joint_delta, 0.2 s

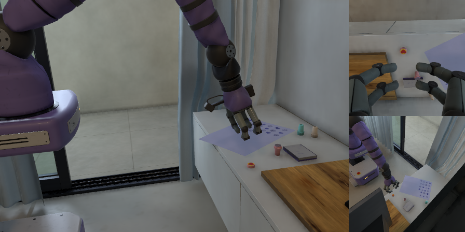R joints 4 52 8 100 -30 12 -62, 642 11 102, 31 0 -95, 0 100 0, 31, tips 18 -24 131, 18 23 130, -18 23 130, -18 -23 130. Torso joints 283. Camera 309 -803 461, 14 94 -32, 98 -17 -5

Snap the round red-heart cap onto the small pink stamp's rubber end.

R510529493474492479493501t500500500i500501500m500501500r500499500
